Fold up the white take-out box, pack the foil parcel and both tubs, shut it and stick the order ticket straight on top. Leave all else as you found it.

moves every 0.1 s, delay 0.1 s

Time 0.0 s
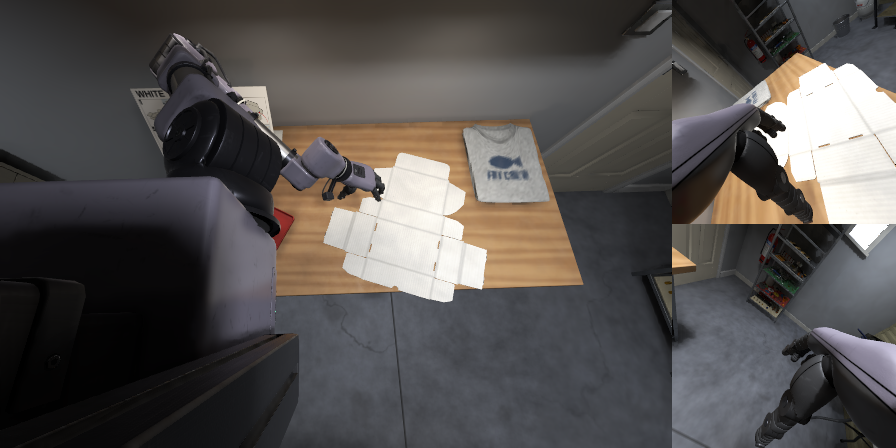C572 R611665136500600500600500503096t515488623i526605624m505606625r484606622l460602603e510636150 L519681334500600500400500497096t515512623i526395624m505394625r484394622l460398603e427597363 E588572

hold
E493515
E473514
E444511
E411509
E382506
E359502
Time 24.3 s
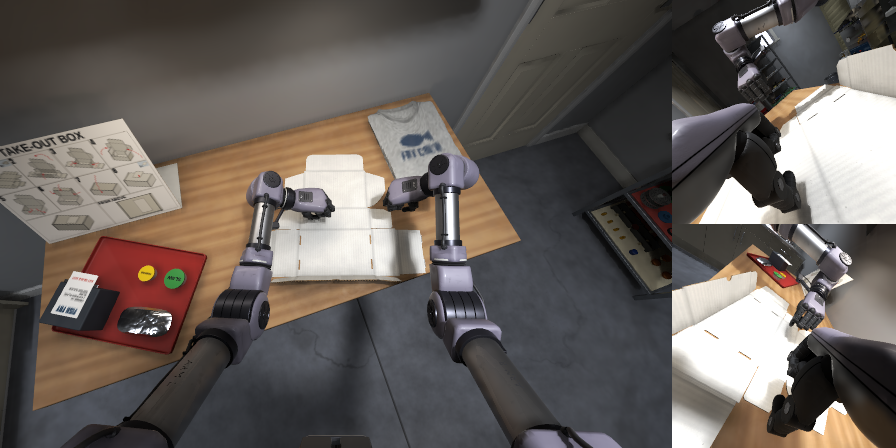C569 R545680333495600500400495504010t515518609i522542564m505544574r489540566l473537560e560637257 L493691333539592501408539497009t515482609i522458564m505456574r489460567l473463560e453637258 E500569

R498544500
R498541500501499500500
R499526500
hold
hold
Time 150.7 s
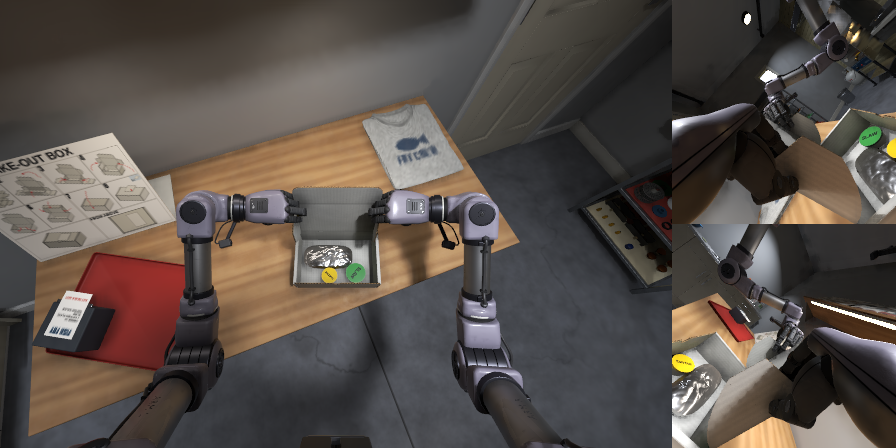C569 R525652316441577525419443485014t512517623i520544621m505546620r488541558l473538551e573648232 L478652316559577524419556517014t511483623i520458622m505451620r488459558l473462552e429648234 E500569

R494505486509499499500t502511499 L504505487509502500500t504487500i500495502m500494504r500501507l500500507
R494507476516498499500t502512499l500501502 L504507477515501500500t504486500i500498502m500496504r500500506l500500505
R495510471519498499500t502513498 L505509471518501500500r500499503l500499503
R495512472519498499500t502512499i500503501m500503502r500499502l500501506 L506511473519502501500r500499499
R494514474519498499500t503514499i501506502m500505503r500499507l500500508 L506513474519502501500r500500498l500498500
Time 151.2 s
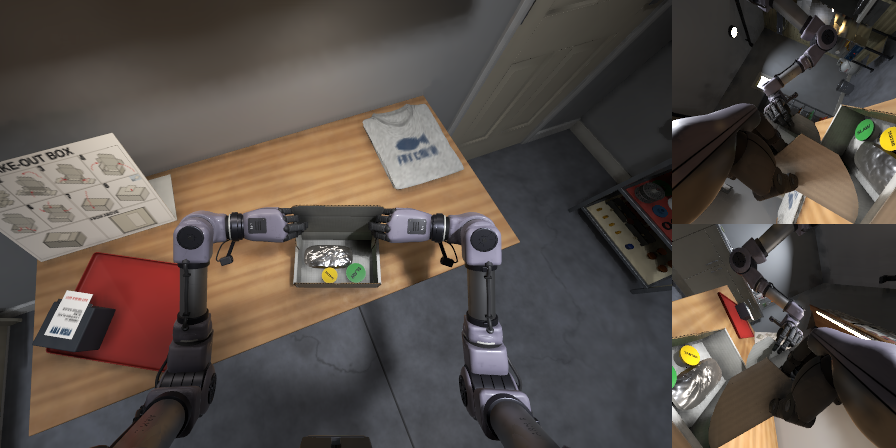C569 R525654308442569542419448473013t512519623i520545621m505547621r488541558l473538551e576650221 L478654308559570541419551529016t511480624i520453625m505445624r489459564l473463555e426650223 E500569

R494517475519498499500t503513500r500500505l500500506 L506516475518502501500r500500497
R493519475519498498500i500503502r500501502l500501503 L505519475518502501500l500499500
R493521477519499497500t504510499 L505521477518501502500t504490499i500501500r500499497l500499500
R493522481518499497500r500500498l500502501 L505522480518501502500t505491499i500500499m500499500
R494522483518499497500r500500498l500502500 L504522483519501501500t505492499r500499500
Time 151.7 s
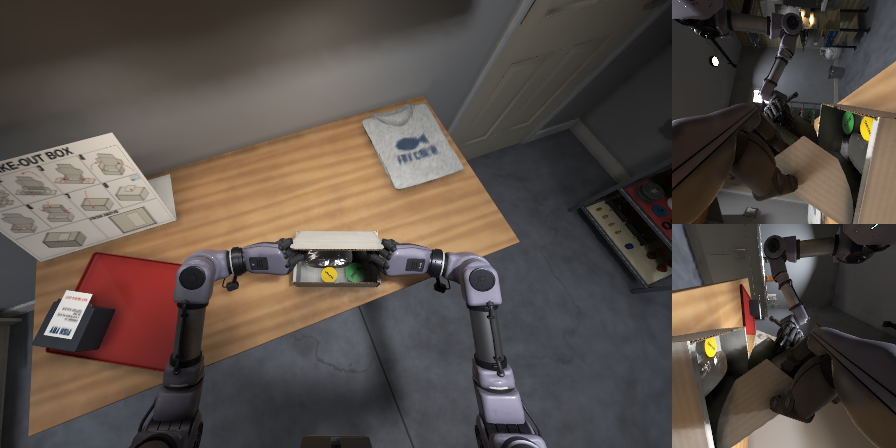C569 R524661296442551564419460457016t513522624i521552625m505552623r489541562l473537555e580649200 L478661297558552562419538545018t510482624i520452625m505445624r488459560l473462554e423650202 E500569

R496523485519499498500t502509499r500500497l500501499 L503523484519502500500i500499500m500498500r500500502l500500501
R497524486519499499500t501509499i500500499r500501498l500501498 L503525486518502500500t505491500r500501503l500500502
R498526488519499499500t500508499m500501501 L503527487518501500500
R498524491517499499500i500501500 L503524490516501500500t505487499i500497501m500501500
R498514495510499499500t502509498i500500501 L502514495510501500500r500500499
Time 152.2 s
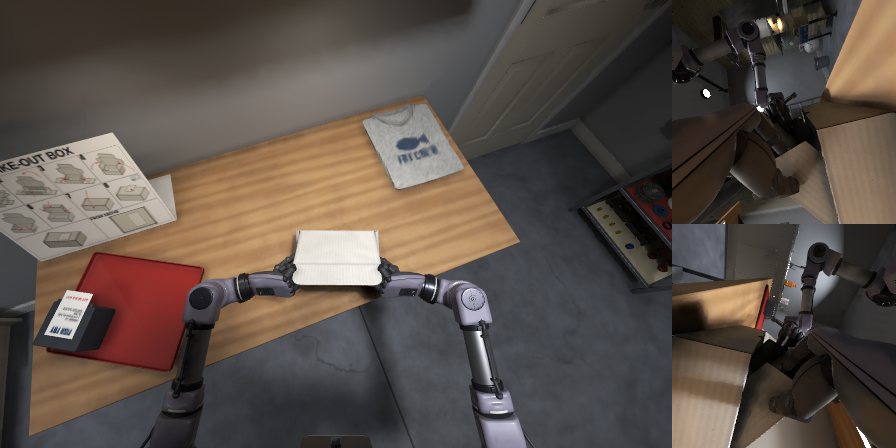C569 R524672289442528577418478447016t513521625i521552624m505552624r488542559l473539553e578648188 L478672290559529576419521555021t511485625i520455624m505443624r489460562l473462556e423648190 E500569

Rm500499500r500500499 Lt504487499l500500499
Rt502509499i500499500 L502501500t504489499
Rt501507499 Lt503490499i500497501m500499500r500500501
R499500500500500500500t500504500m500501500 Lt502493500i500498501r500500501l500500501
Rt500501500i500500501m500501500 Lt500498500i500499500m500499500r500500501l500500501
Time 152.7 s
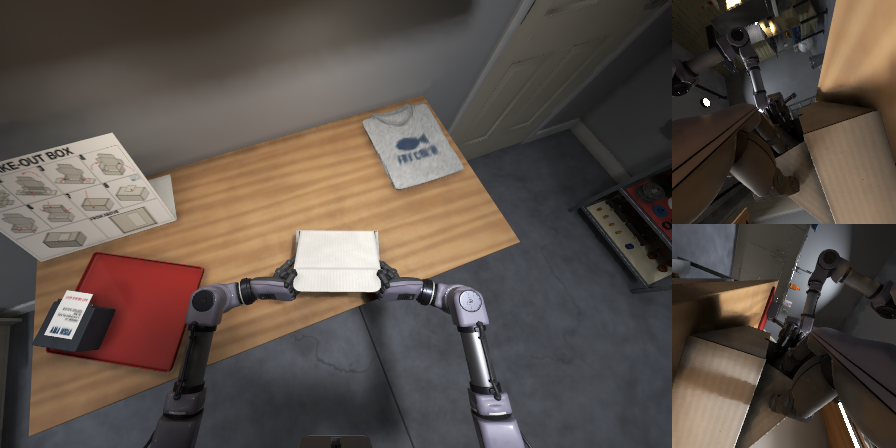C569 R524674288442524578418482445015t515522624i521553625m505551624r488542559l473539553e577648187 L478674289559524577419517557021t511484625i520453624m505444624r489459561l473462555e424648188 E500569

Rt500499500i500501500 Lt500501500r500500499
Ri500501500m500501500
R499501501t500500499i500502499m500502500 Lt501500500i500499501m500499500
Rt500500499 Lt501500500m500498500
Rt500497499i500505500m500504500r500500501 Lt501502500i500496501m500496500
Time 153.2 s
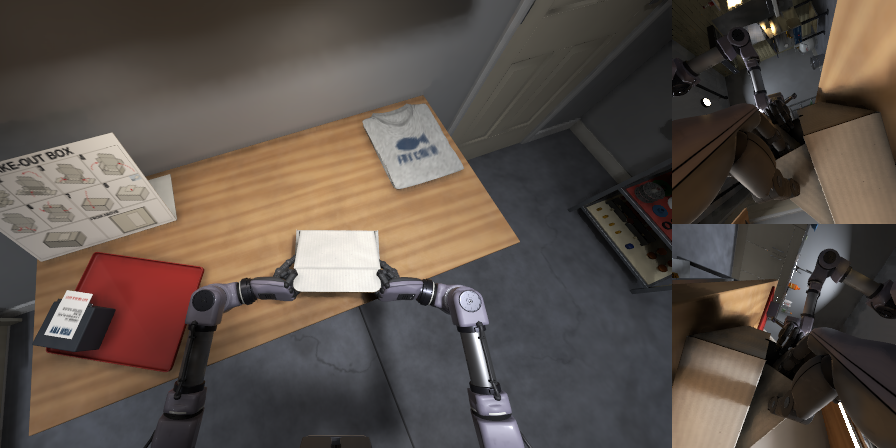C569 R523674288442524578418481445019t515520624i521554625m505554624r488542558l473539553e577648187 L479674289559524577419517557025t510488625i520452625m505443624r489459560l473462556e424648188 E500569

Rt500494500i501510501m500511501r500500502l500500502 Lt503502499i501490501m500490500r500500502l500500501
Rt500492501i501516501m500517501r500499503l500499505 Lt504502500i501484501m500486501r500500503l500500502
Rt500493501i501514500m500515501r500499504 Lt505499500i501485501r500500503l500501503
Rr500499505l500500505 Lt505497500i501485500r500500504l500500503
R499500500r500500505l500500504 Lt504496500i501490499r500500505l500500503
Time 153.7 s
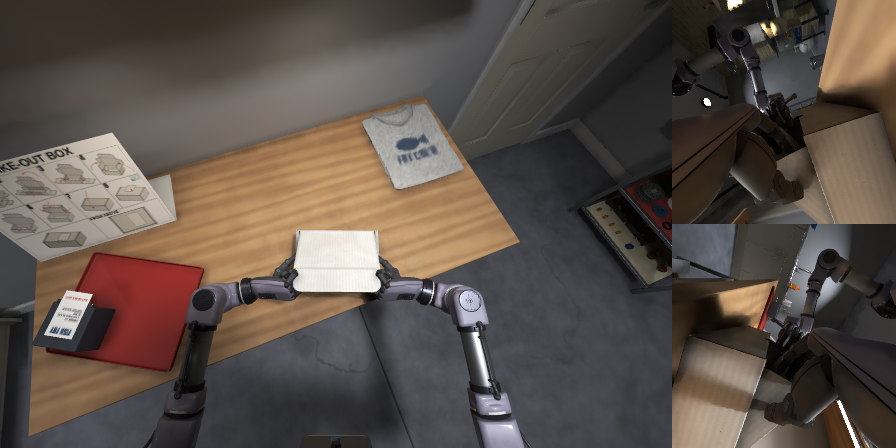C569 R523674288442524578418481445047t515509624i523571625m505572625r489540563l473538558e577648187 L479674289559524577420517557046t515492624i522434626m505428625r489460563l473463558e424648188 E500569

R499498501499500500500t500502500r500500506l500500505 L500499500498500501500t503495500r500500505l500500503
R501493503495500500500r500500506l500499504 L499493503494500501500t502495500i500497500r500500505
R502488505491500499500t501504500 L498488505491500500500t501494500
R503485507489499499500t501505500 L497486507489500500500t501494500r500499501
R503486504491499500500r500500502 L496486504490500500500r500500501
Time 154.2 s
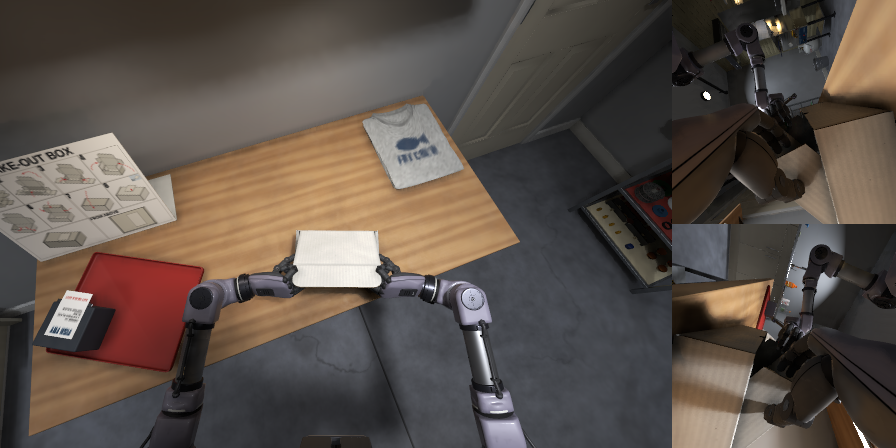C569 R524670290442533575419476447047t516511624i523572625m505573625r489540570l473537563e579648189 L478670291559533574419523554045t517488624i523427626m505428625r489460570l473462561e423648190 E500569

R504488496495500500500t500505500l500501499 L496488496494500500500t500496500
R504490487r500499500l500501498 L495490488r500500499l500500499
R505490483t499503500r500499499 L495491483t498500500
R508491486500500501500t499500500r500499498 L492491486t498501500r500500497l500500499
R518492489l500500499 L483492489r500500497l500500499
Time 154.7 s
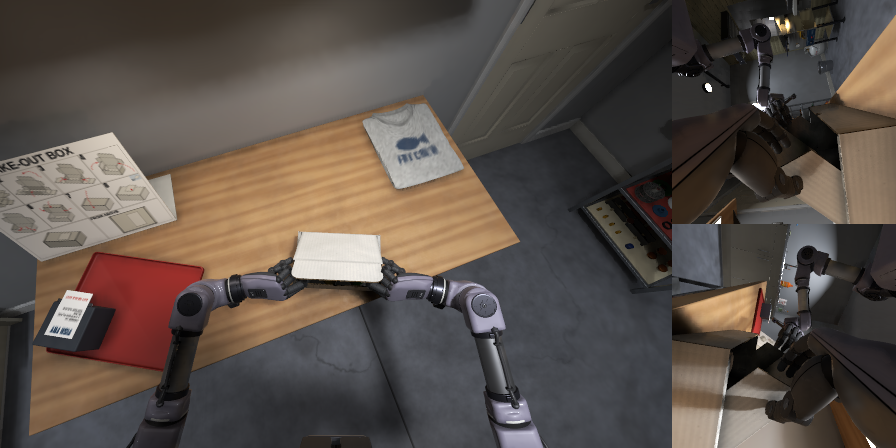C569 R527665285442536573419473449042t515515624i523572625m505573625r489539570l473538561e587644185 L475664286559537572419526553042t516485624i523427626m505428625r489460568l473462560e415645187 E500569

R526493490r500501496l500499498 L473493491t499500500
R530493491t500501500 L469493492t500499500
R527494493t500502500 L473494494t500498500
R517497497t500503500 L484496496t500497500
R506499500t500503500 L495499499t500497500
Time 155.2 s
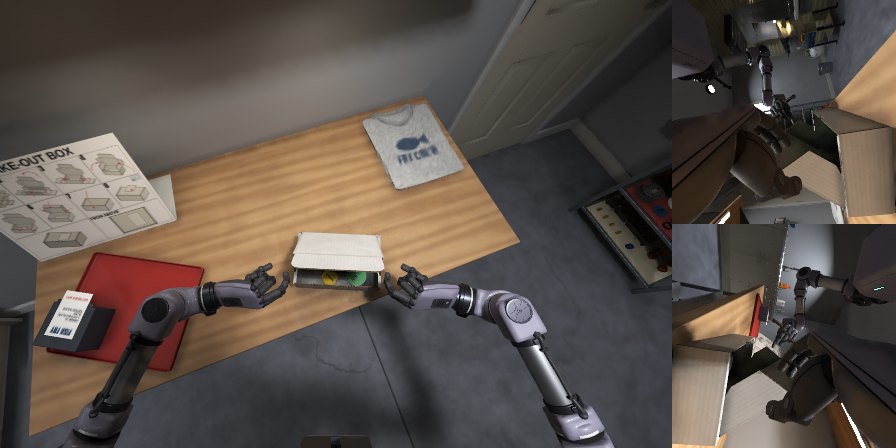C569 R540661281442536573419473449042t515516624i523572625m505573625r489540567l473537559e611629185 L462661282559537572419526553041t515484624i523427626m505428625r489460566l473463560e390630187 E500569

Rt500503500 Lt500497500
Rt500503500 Lt500497500
Rt500503500 Lt500497500
hold
L500500499
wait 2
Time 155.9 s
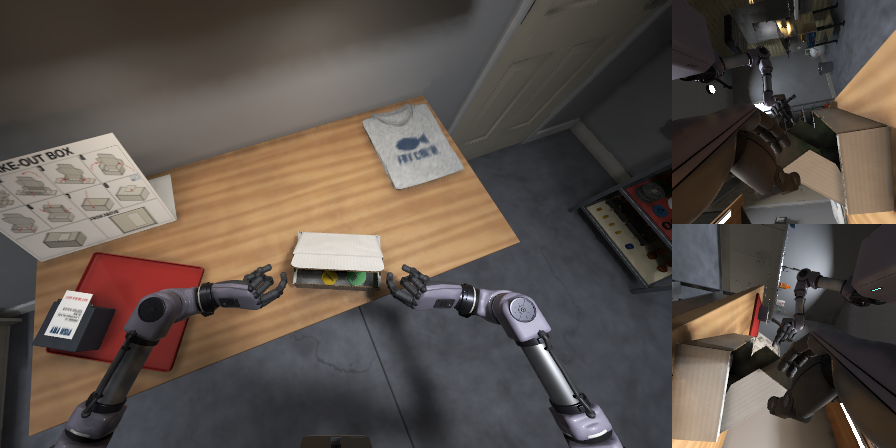C569 R540661281442536573419473449037t515520624i523572625m505573625r489540567l473537559e611629186 L462661282559537572419526553037t515479624i523427626m505428625r489460566l473463560e390630187 E500569

hold
Lt501499500i500499500
Lt520490500i501489501m500492502r500501503
Lt544470490i504458493m500474504r500500521l500501509
Lt550450474i506441480m500445495r498468550l498488533
Lt531438459i505450477m500433479r493415542l490448542
Lt496442459i503473482m500448474r491399510l484422521
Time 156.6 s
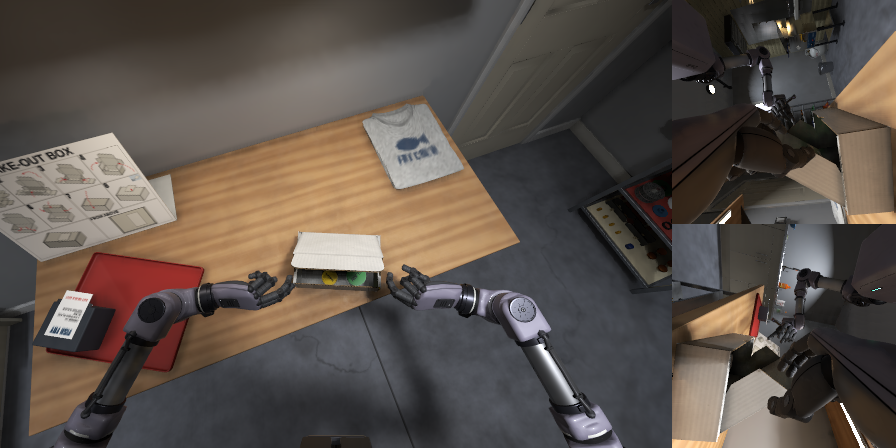C569 R540661281442536573419473449037t515521624i523572625m505573625r489540567l473537559e611629186 L462661282559537572419526553044t558454616i527389621m505400629r489459591l473463572e390630187 E500569

Lt484463473i501490491r493427482l485428492
Lt486484489i501492492m500490491
Lt494496497r499493492
Rt501501500i500502500 Lr500496496l499496496
Rt521511500i501516501m500508502r500499502
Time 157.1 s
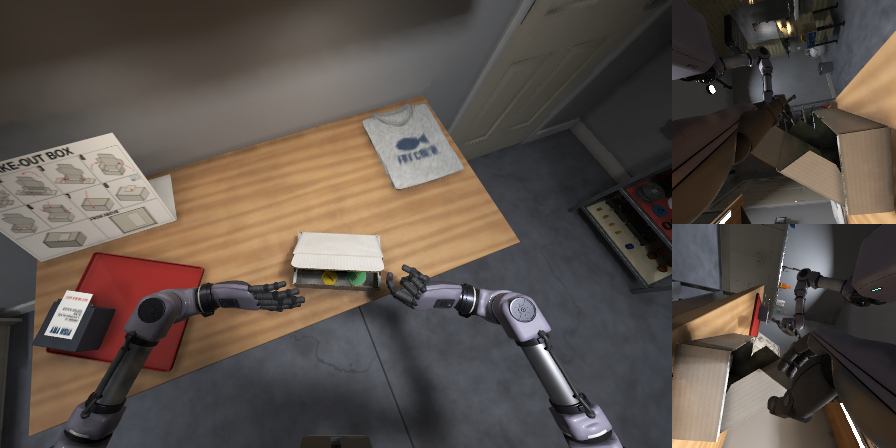C569 R540661281442536573419473449037t515521624i523572625m505573625r489540567l473537559e611629186 L462661282559537572419526553030t556397575i530357598m505346602r480357599l456379586e390630187 E500569

Rt544531490i504536495m500525504r500500520l500500510 Lr500499499
Rt550551473i506557481m500555495r498532550l498514535
Rt530562458i506551475m500567479r493585542l489555542
Rt496557459i504534477m500552474r491601510l483581517
Rt485535475i502514488r493574482
